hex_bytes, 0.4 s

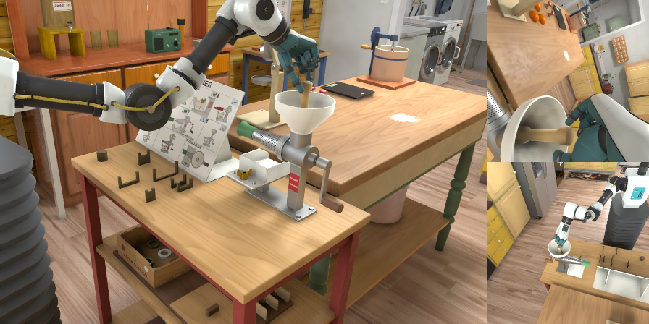R 160 270 1005, 44 87 -22, 52 -5 85, 26, tips 15 19 124, 15 76 125, 6 44 69, -10 41 60, -22 40 54. Base. Camera 620, 2 43 90, 100 -4 0

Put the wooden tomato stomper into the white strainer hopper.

7FB8007E9800800800B968008008008008008008007F78227FE80E83A80A7F583B800800800
